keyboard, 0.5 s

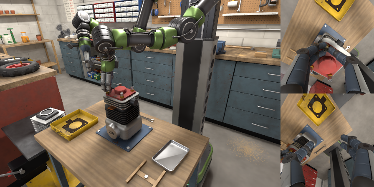R -281 239 834, 0 100 0, -28 0 96, 70, tips 0 -45 145, 12 43 147, -12 43 146. L -158 297 679, -14 99 1, 12 0 99, 3, tips 0 9 145, 12 -10 147, -12 -10 146. Base. Camera 549, -2 44 90, 100 4 0

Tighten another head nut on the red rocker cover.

L> r1 e8 j1 x2 thumb 0 -6 -3 index 0 4 -2 middle 0 3 -1
